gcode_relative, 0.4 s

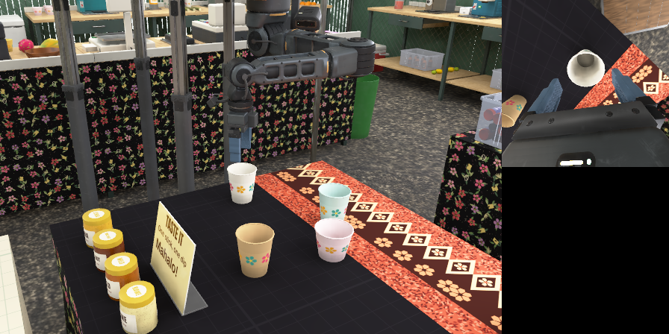R 345 -458 156, 0 1 -100, 0 100 1, 94. Camera 697 -1639 658, -24 88 -41, 96 27 1

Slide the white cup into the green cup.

G91 G1 X1.6 Y1.0 Z-24.6
